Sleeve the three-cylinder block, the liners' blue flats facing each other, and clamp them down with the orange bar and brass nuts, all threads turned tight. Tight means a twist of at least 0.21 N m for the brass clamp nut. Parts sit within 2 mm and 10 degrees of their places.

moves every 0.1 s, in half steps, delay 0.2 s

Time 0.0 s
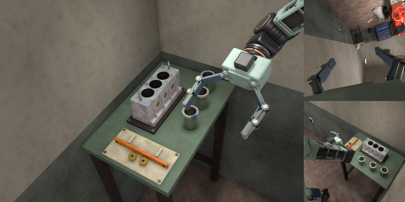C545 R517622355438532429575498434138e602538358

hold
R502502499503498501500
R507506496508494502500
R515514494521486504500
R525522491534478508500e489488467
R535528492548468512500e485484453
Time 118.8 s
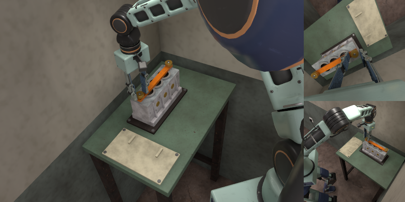C545 R468667432501600501429501429038e539565392

hold
R500500500500500500477
hold
hold
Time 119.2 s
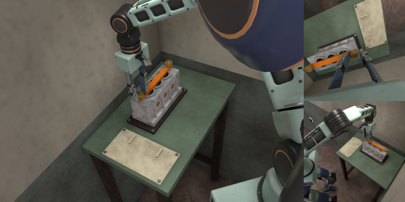C545 R468667432501600501439501421038e541566393

hold
hold
hold
hold
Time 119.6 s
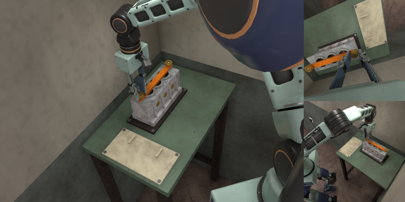C545 R468667432501600501439501421029e540566393

hold
R500500500500546500500
R500502500500594500500
R500502500500610500500
R500502500500610500500
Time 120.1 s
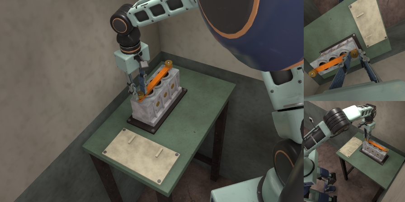C545 R468667432501600500422501438029e540565392

R500502500502610499500e483488482
R500502500502610499500
R500502500500610500500
R501502502500610500500
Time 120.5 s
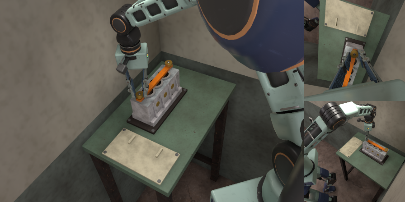C545 R468667432500600501401500516029e536562388

R501502502502610499500
R500502500502612499500
R500502500502612499500
R500502500500610500500
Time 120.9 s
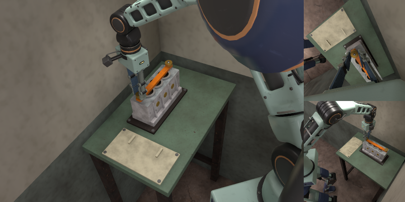C545 R468667432501600500445500584028e531559384

R502502499500610500500
R502502499502610499500
R502502499502612499500
R502502499502610499500
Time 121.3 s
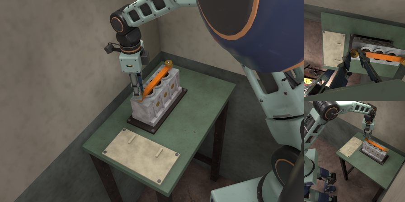C545 R468667432500600500525500597028e526557379

R502502499500612500500
R502502499500610500500
R502502499502610499500
R500502500501612497500
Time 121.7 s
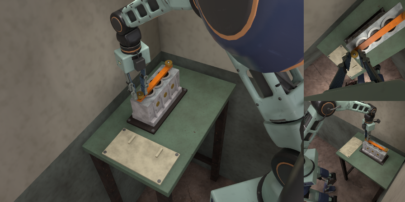C545 R468667432500600500589500546028e521556375

R500502500499610498500
R500502500500610500500
R502502499502610499500
R500502500502610499500
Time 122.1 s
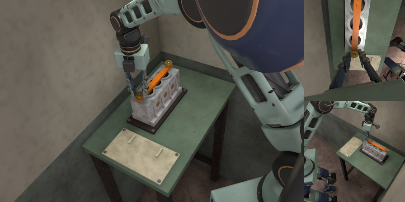C545 R468667432500600500594500465028e516556371

R500502500502610499500
R500502500502604499500
R500502500502572499500
R500502500500538500500
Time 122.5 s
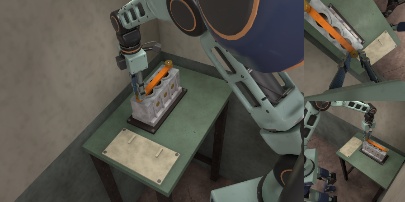C545 R468667432501600500538500407028e511557366

R500502500500522500500
R500502500500520500500
R500502500500520500500
R500502500500520500500
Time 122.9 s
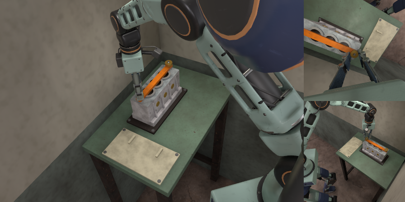C545 R468667432501600500508500400028e509558365

R500502500500520500500
R500502500500520500500
R500502500500522500500
R500502500502522499500
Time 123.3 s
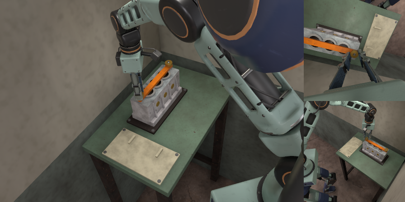C545 R468667432501600500493500400028e508558364

R500502500502520499500
R500502500500520500500
R501502502500520500500
R501502502500520500500
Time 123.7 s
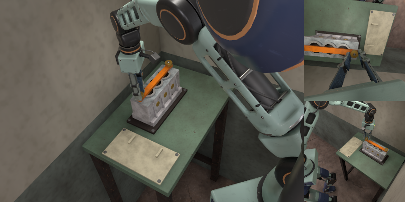C545 R468667432501600500477501403028e507558363

R500502500500520500500
R500502500500520500500
R500502500500516500500
R500500500500498500500
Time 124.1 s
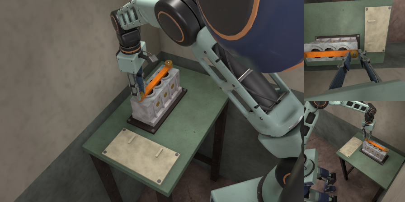C545 R468667432501600500463500407028e506559362

hold
hold
hold
hold
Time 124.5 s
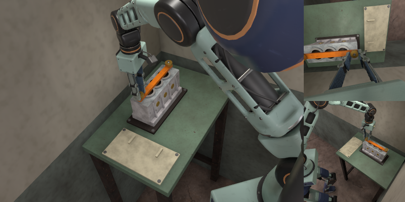C545 R468667432501600500461500408028e506559362

R500500500500506500500
R500500500500514500500
R500500500500514500500
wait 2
R500500500500502500516
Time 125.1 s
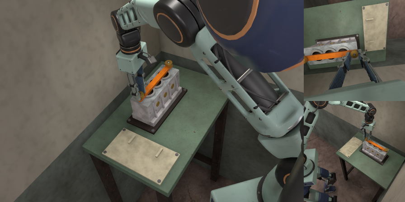C545 R468667432501600500456500410028e505559362

hold
hold
hold
hold
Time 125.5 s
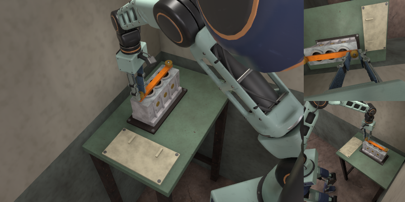C545 R468667432501600500456500410034e505559362

R500496500
R501488502500498500500
R505472509500490500500
R511460517500480500500
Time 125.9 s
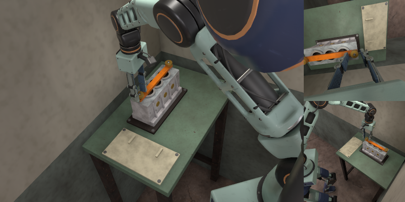C545 R468667432501600500455500411044e505559362

R524452535500464500500
R534452552500450500500
R544464567500440500500
R549480576498436501500
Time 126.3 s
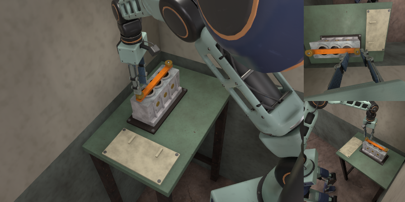C545 R471659436501600501470501405044e509557363

R552494581498434501500
R553506583500434500500
R554518580500434500500
R553528578500436500500
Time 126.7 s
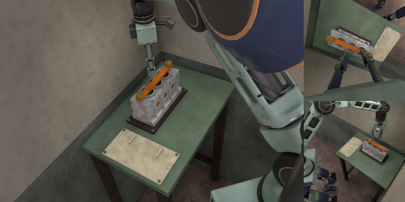C545 R481654452500600500517500401044e515560375

R545536569501442502500
R536540556503448501500
R523538537502464499500
R513534520502480499500
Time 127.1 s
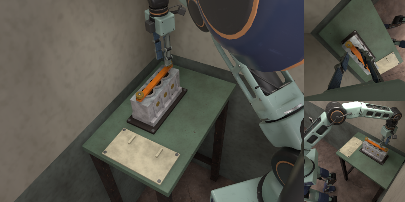C545 R492659468501600499560499420044e521570388

R504524507
R501512502500498500471
R501506502500500500500
hold
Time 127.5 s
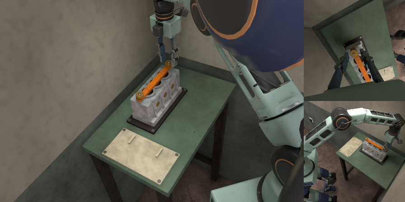C545 R496666474501600500573499432044e523575393

hold
hold
hold
hold
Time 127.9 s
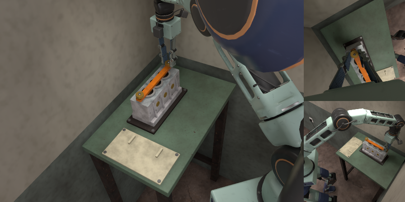C545 R496667474501600500574499432029e523576393

hold
R501498497500528500500
R501498497500552500500
R501498497500546500500
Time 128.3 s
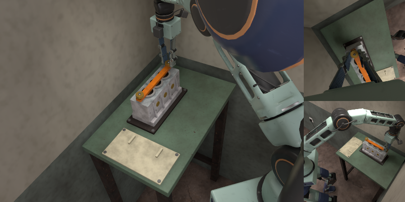C545 R496667474501600500572500431028e523576393

R499498498500530500500
R499498498500524500500
R499498498500522500500
R501498497500522500500
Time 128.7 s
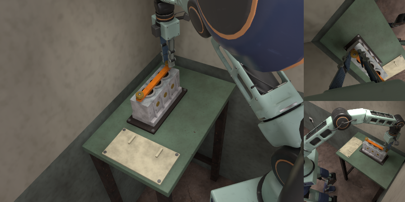C545 R496667474501600500548500412028e522576393

R501498497500522500500
R501498497500522500500
R499498498500522500500
R499498498500520500500
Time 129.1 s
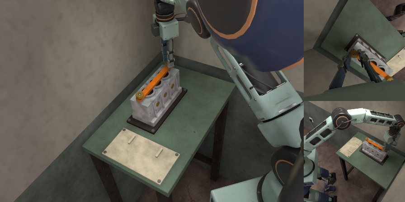C545 R496667474501600500533500406028e521576392

R499498498500520500500
R499498498500522500500
R499498498500522500500
R500500500500494500500
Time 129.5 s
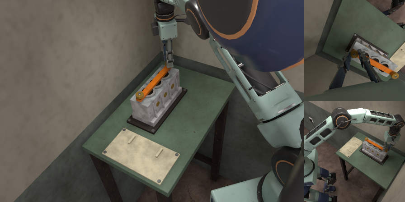C545 R496667474501600500519500402028e520576392

hold
hold
hold
hold
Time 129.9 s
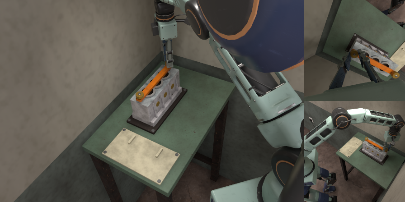C545 R496667474501600500520500402028e520576392

R500500500500508500500
R500500500500514500500
R500500500500512500500
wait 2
R500500500500504500531
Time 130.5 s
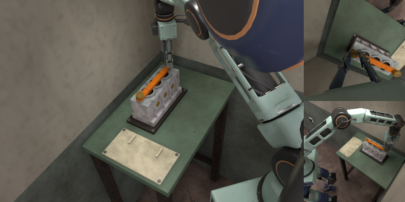C545 R496667474500600500515500401028e520577392

hold
hold
hold
hold
